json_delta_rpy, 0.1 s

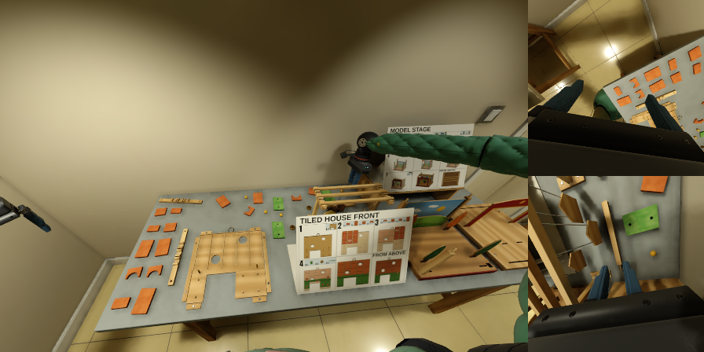R 749 -507 130, -19 11 -98, 98 0 -19, 25. L 435 621 293, 0 0 -100, 74 -67 0, 110. Base. Camera 144 -7 725, 76 -7 -65, -9 -100 0

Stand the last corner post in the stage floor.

{"right": {"position": {"x": -5.1, "y": 2.5, "z": -20.3}, "rotation": {"roll": 0.4, "pitch": 0.8, "yaw": -0.1}}}
